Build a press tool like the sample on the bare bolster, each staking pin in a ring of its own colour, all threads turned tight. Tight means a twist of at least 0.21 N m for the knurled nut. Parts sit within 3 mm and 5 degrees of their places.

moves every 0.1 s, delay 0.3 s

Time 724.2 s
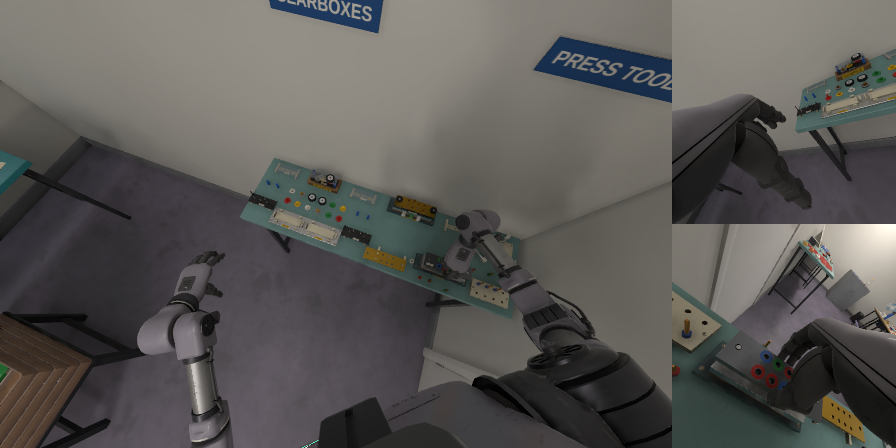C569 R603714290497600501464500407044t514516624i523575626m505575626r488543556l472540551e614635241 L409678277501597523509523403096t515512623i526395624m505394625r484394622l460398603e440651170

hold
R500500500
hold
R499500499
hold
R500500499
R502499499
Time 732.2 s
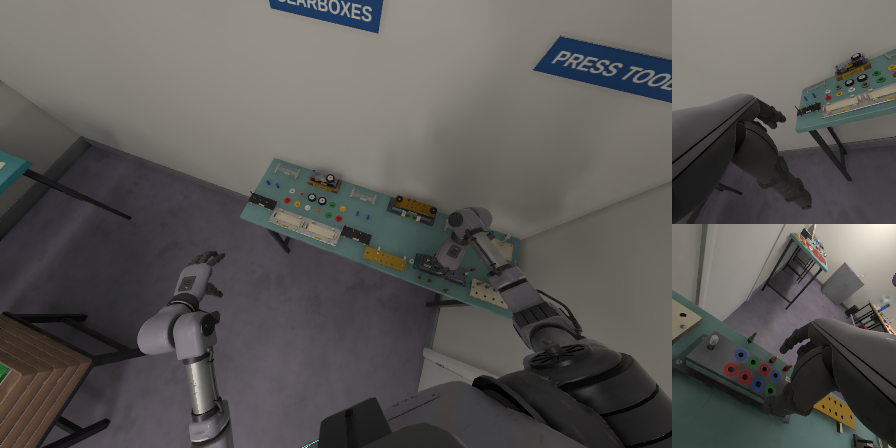C569 R595714292498600501458500409042t515510624i524589626m505543574r489540566l473538559e610637241 L409678277501597523509523403096t515512623i526395624m505394625r484394622l460398603e440651170

R479503507500505500500t500507500i499489500
R480504507500505499500t500507500i499489500
R480505507500504499500t500502500i499494500
R480506507500504499500t500503500i500495500
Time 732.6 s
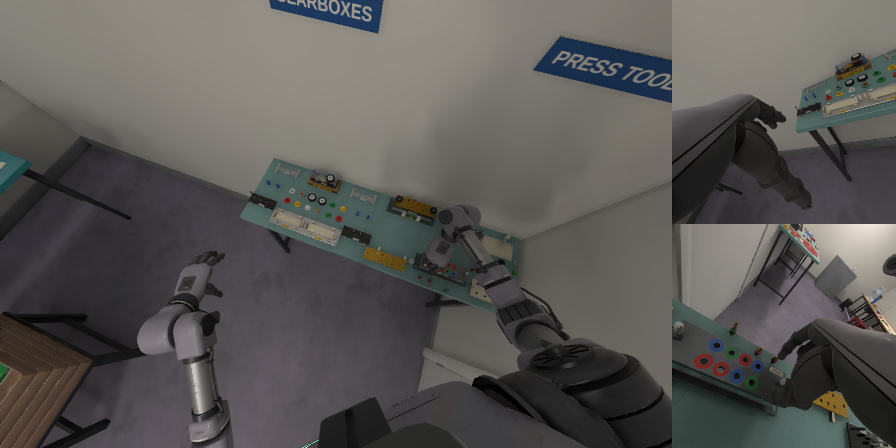C569 R587715295498600500452499412023t515521625i523575626m505543574r489540566l473538559e604641243 L409678277501597523509523403096t515512623i526395624m505394625r484394622l460398603e440651170

R483508506500504500500t500508498i499490497m500500499r500500499
R485511505500504500500t500501500i500498500m500500501r500500501
R489513503t500499500m500500501
R492513502500501499500r500500501
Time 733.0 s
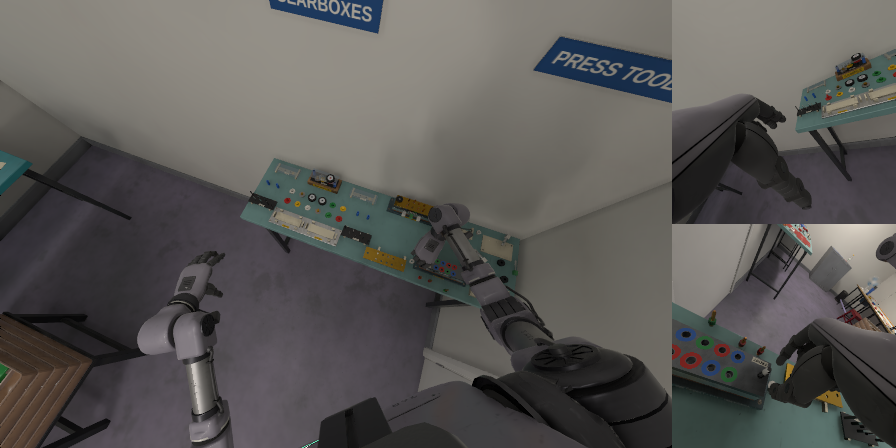C569 R579717298499600500447500415014t515526625i522566626m505543574r489540566l473538559e597645245 L409678277501597523509523403096t515512623i526395624m505394625r484394622l460398603e440651170

R495513501500501500500
R497511501
R499509501
R500507500
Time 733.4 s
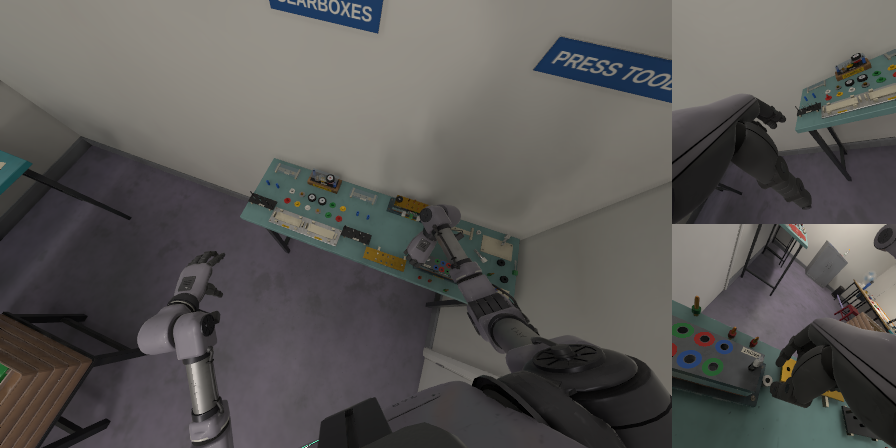C569 R575723299500600500444500417012t515527624i522565626m505543575r489540567l473538559e590647247 L409678277501597523509523403096t515512623i526395624m505394625r484394622l460398603e440651170

R500504500
hold
hold
R500500500
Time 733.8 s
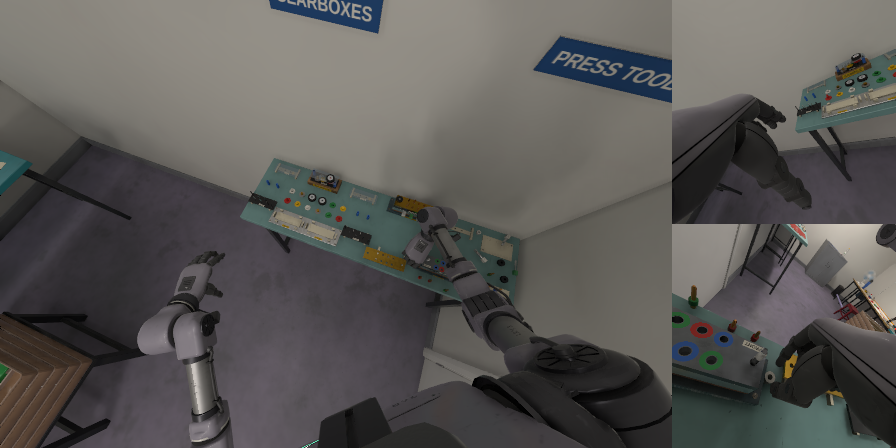C569 R574726299499600500444499417012t515527624i522565626m505543575r489540567l473538559e587648249 L409678277501597523509523403096t515512623i526395624m505394625r484394622l460398603e440651170

R501501500
R501508500500500499500
R501514500
R500515499
R500512499
hold
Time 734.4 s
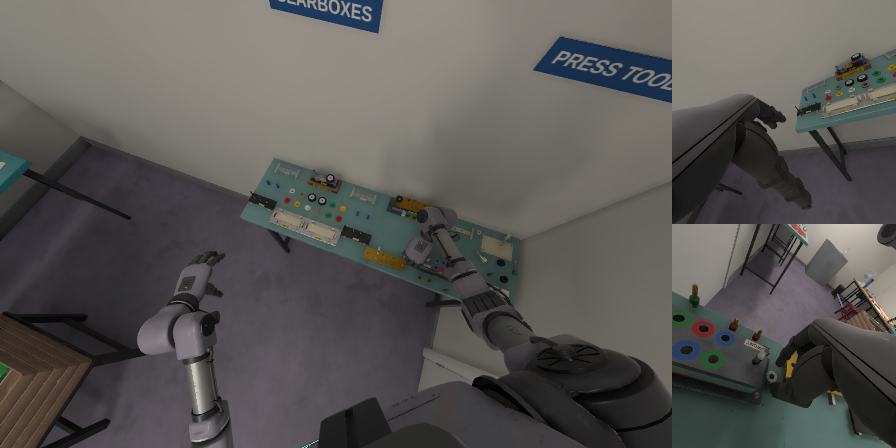C569 R575727299500600500444500417012t515527624i522565626m505543575r489540567l473538559e587648249 L409678277501597523509523403096t515512623i526395624m505394625r484394622l460398603e440651170

hold
Rt500503500i500496500
Rt500505500i499494500
R500503500
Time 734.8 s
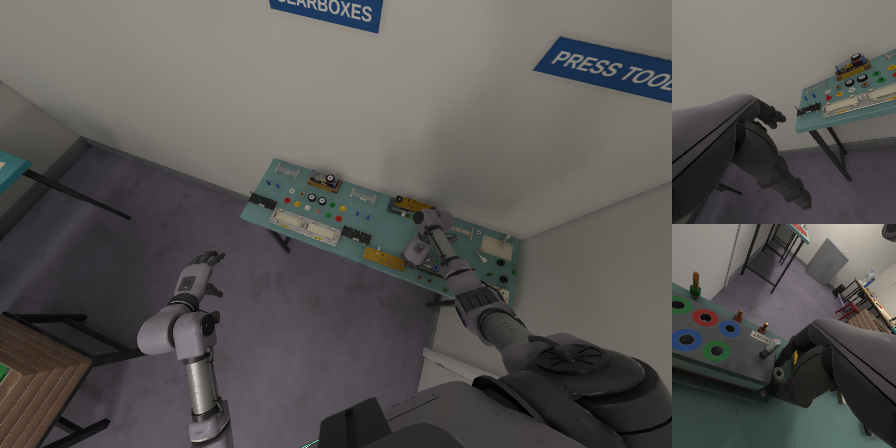C569 R575732299500600500444500417012t515527624i522565626m505543575r489540567l473538559e584648251 L409678277501597523509523403096t515512623i526395624m505394625r484394622l460398603e440651170

Rt500504500i499493499
Rt500503500i499492499
Rt500504500i499491499
Rt500501500i499495499
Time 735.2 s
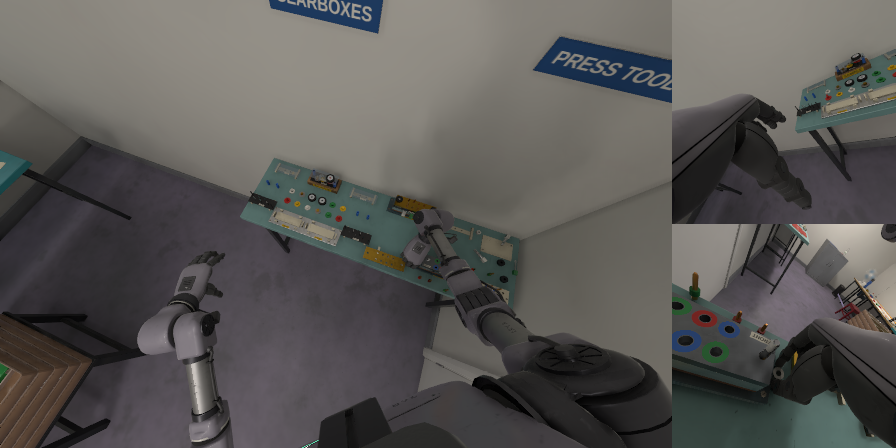C569 R574732299500600499444499417007t515532624i522563626m505543575r489540567l473538559e584648251 L409678277501597523509523403096t515512623i526395624m505394625r484394622l460398603e440651170

Rt501505498i499491496m500500498r500500498l500500499
Rt501509497i499486495m500500497r500500497l500500497
Rt502510497i499485495m500500497r500500497
Rm500500497r500500497l500500498
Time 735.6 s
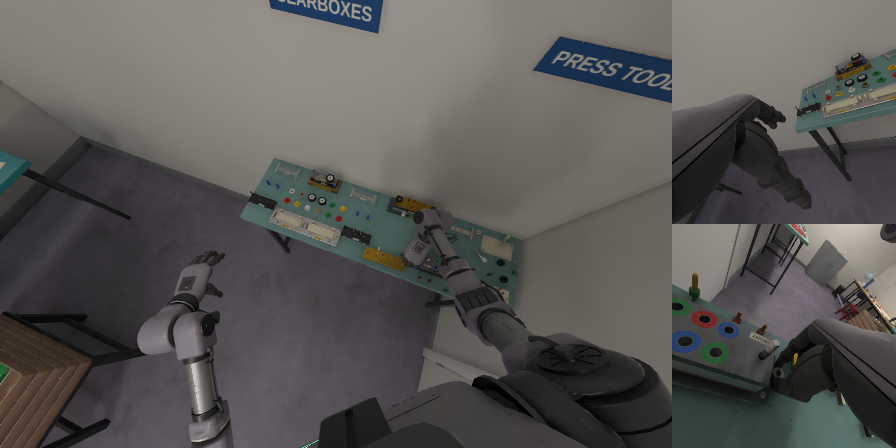C569 R574731299500600499444499417005t515533625i522562627m505543575r489540566l473538559e584648251 L409678277501597523509523403096t515512623i526395624m505394625r484394622l460398603e440651170

Rm500500497r500500497l500500498
Rt502509497i499485495m500500497r500500497l500500498
Rm500500497r500500497l500500498
hold
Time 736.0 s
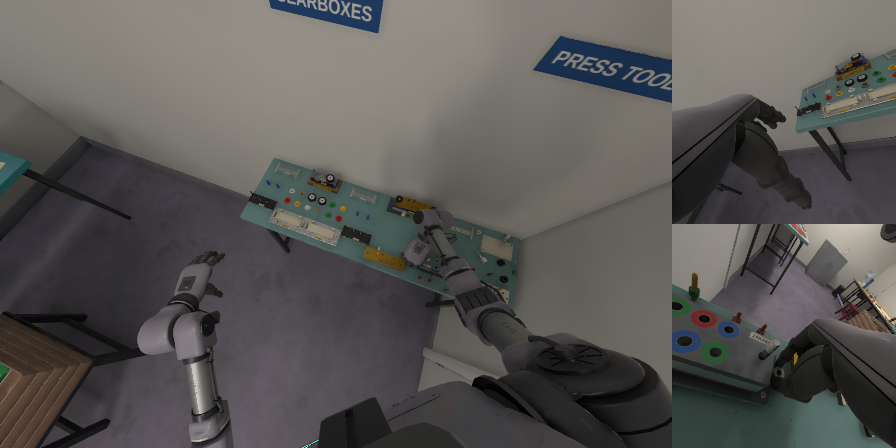C569 R574732299500600499444499417003t515535624i522562626m505544571r489540562l473538556e584648251 L409678277501597523509523403096t515512623i526395624m505394625r484394622l460398603e440651170

R501497502m500500497r500501497l500501498
R502485504501502499500
R505479507501507500500m500500497r500501498l500501498
R509482511501513500500
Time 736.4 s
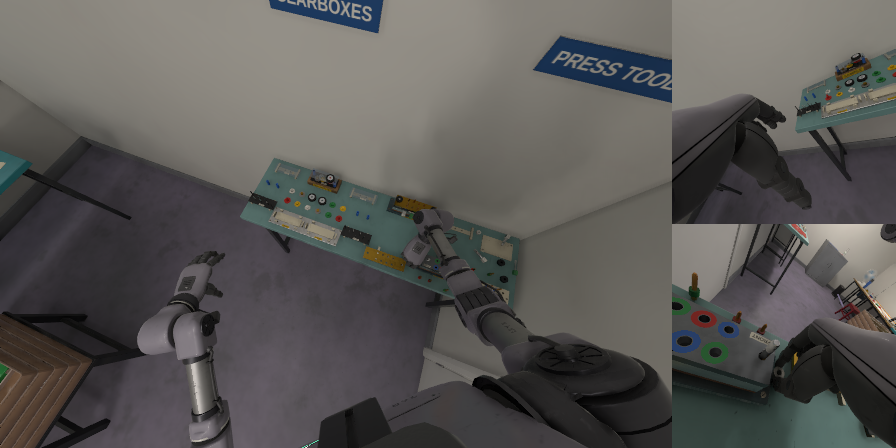C569 R574732299500600499444499417003t515535624i522561626m505544567r489540559l473538554e584648251 L409678277501597523509523403096t515512623i526395624m505394625r484394622l460398603e440651170

R513491514500518500500i499488495m500501498r500501499l500501499
R513496517500520500500
R513499518500520501500
R513500517500520501500
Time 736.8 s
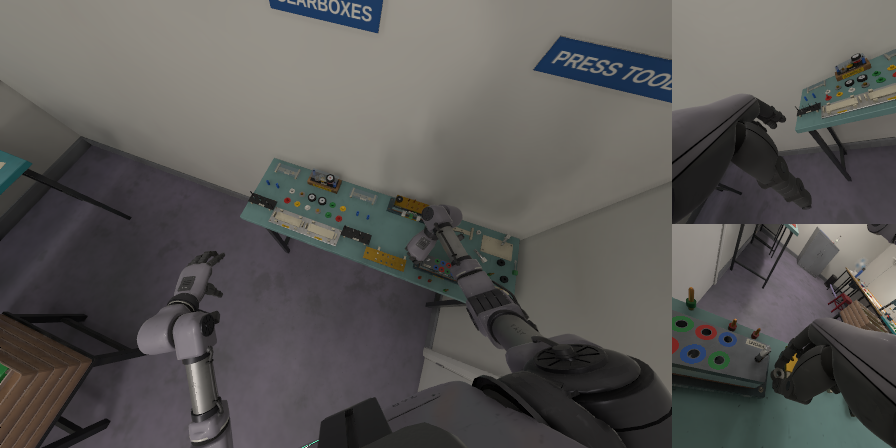C569 R577725302501600500434501425004t514533624i522559626m505544564r488541557l473539552e590646250 L409677277502597523509523403096t515512623i526395624m505394625r484394622l460398603e440651170

R513501516500520500500
R513501516500520500500
R512501517501520500500
R513500517501520500500
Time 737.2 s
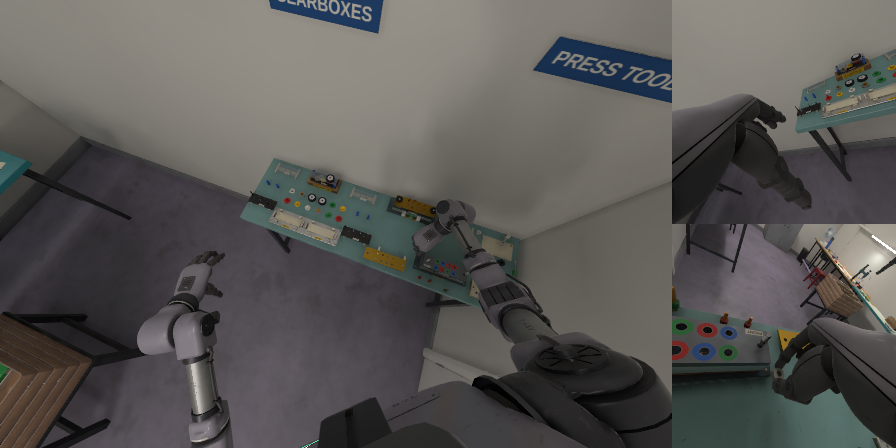C569 R582725309500600500416500446004t514533624i522559625m505545563r488542556l472540551e596642253 L409677277502597523509523403096t515512623i526395624m505394625r484394622l460398603e440651170

R512502515500518500500
R510505512500516500500
R506506509501511500500
hold
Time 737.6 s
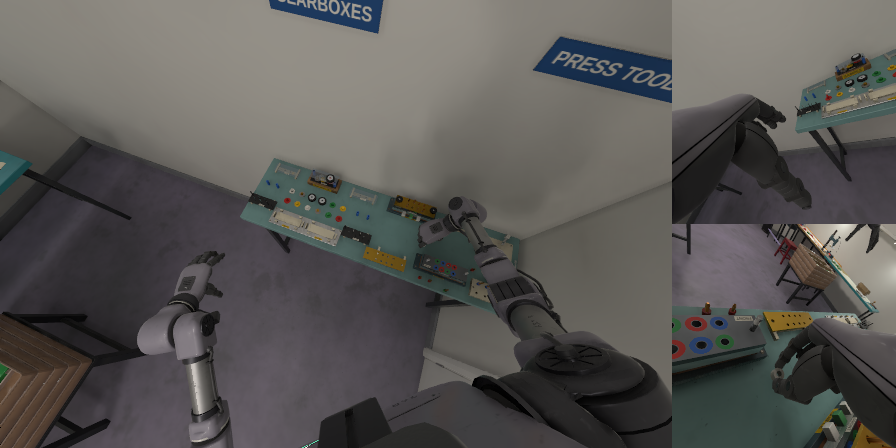C569 R588725316500600500404500472004t514533624i522559625m505545563r488542556l472540551e600639256 L409678277502597523509523403096t515512623i526395624m505394625r484394622l460398603e440651170

hold
R500500500500500500500
hold
hold
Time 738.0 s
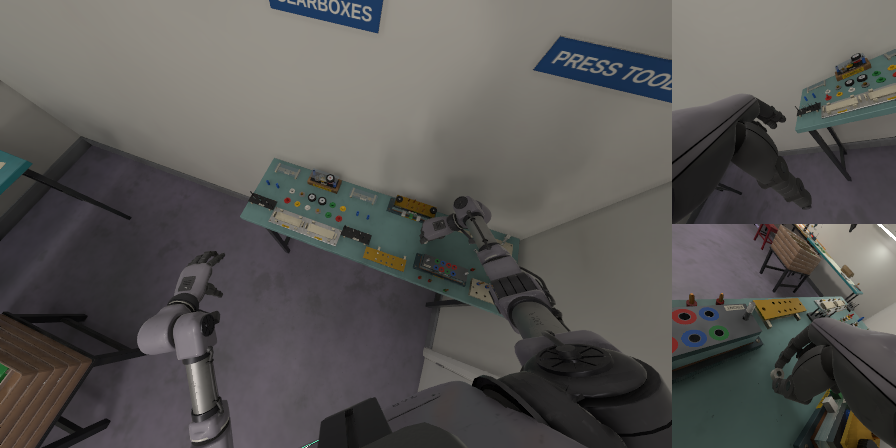C569 R590726319500600500401500485004t514533624i522559625m505545563r488542556l472540551e601638258 L409678277501597523509523403096t515512623i526395624m505394625r484394622l460398603e440651170

R499506499
R498512498501500501500
R497513499
R499511499
hold
Rt503512497i499489497r500501500
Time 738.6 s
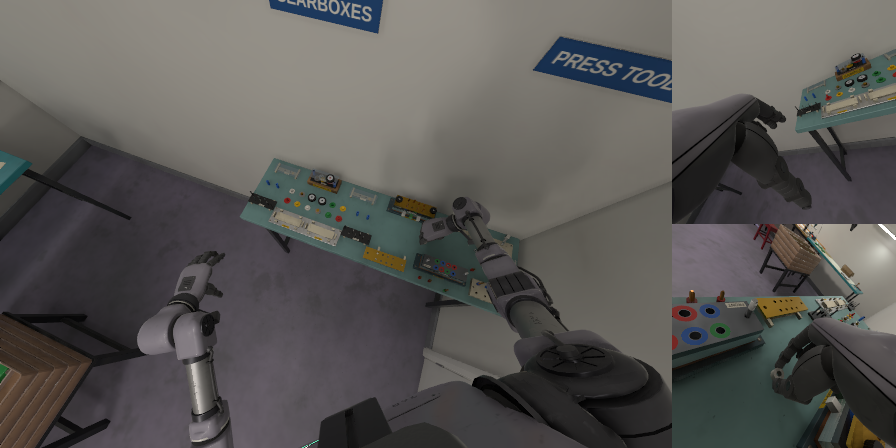C569 R590729319500600501401500485004t514533624i522559625m505545563r488542556l472540551e599639259 L409678277501597523509523403096t515512623i526395624m505394625r484394622l460398603e440651170

hold
hold
R500501500t502509498i499491497
Rt501503499i500497499
